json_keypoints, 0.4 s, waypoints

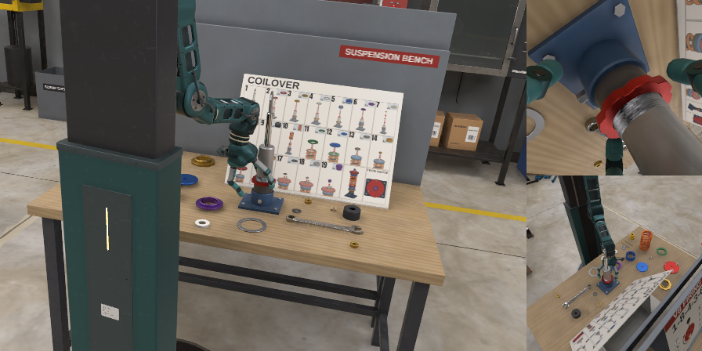R 414 -141 79, 32 -38 -87, 55 -67 50, 101, tips 0 -58 152, 51 29 152, -51 29 153. Base. Camera -982 -560 692, 89 26 -37, 31 -95 9
{"arm": {"points": [375.8, -94.9, 182.5, 380.9, -100.6, 48.5, 447.3, -181.3, 108.7], "thumb": [0.0, -58.0, 152.2], "index": [51.1, 29.5, 152.4], "middle": [-51.0, 29.4, 152.7]}, "base": [0.0, 0.0, 0.000]}

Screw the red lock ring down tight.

{"arm": {"points": [347.4, -140.2, 182.1, 364.5, -144.1, 53.4, 448.5, -162.7, 103.6], "thumb": [0.0, -45.6, 152.2], "index": [39.8, 23.3, 152.4], "middle": [-40.8, 23.3, 152.7]}}
